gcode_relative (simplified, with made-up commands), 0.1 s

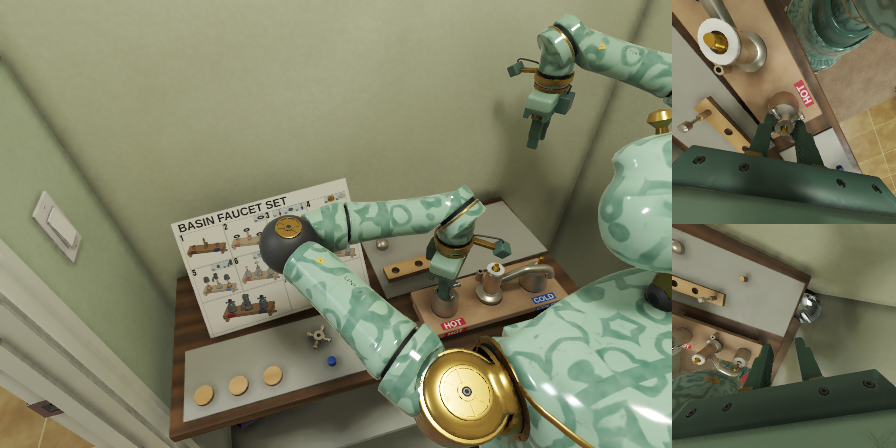R 564 -173 1140, 0 -1 -100, 59 -81 1, 32. L 360 112 980, 0 -1 -100, -72 69 0, 29. Base. Camera -97 381 1675, 71 -9 -70, -23 -97 -10

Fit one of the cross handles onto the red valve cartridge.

T2 G91 G1 X0.1 Y0.1 Z-2.5 A0.0 B0.0 C0.0 S20.7
